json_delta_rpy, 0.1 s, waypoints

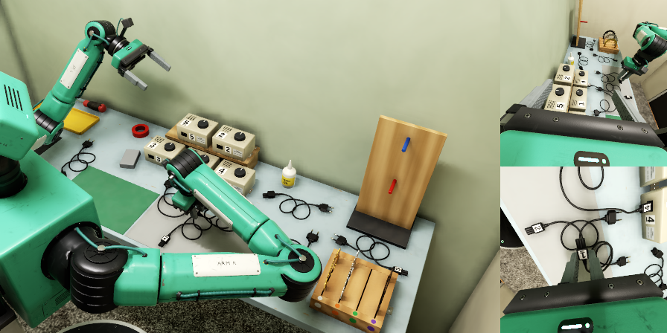R 445 -127 93, 19 7 -98, 98 10 19, 19. L 608 194 328, 21 -86 -46, -98 -22 -2, 110. Base. Camera -150 -793 1069, 58 46 -67, 64 -77 2

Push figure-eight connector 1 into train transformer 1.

{"right": {"position": {"x": 12.0, "y": 37.8, "z": 4.0}, "rotation": {"roll": 6.3, "pitch": -1.4, "yaw": -16.6}, "grip": 0.00}, "left": {"position": {"x": -0.3, "y": -0.8, "z": 0.2}, "rotation": {"roll": 0.0, "pitch": -0.1, "yaw": 0.0}}, "base": {"forward": -0.2, "left": 0.0, "turn_left": -0.1}}
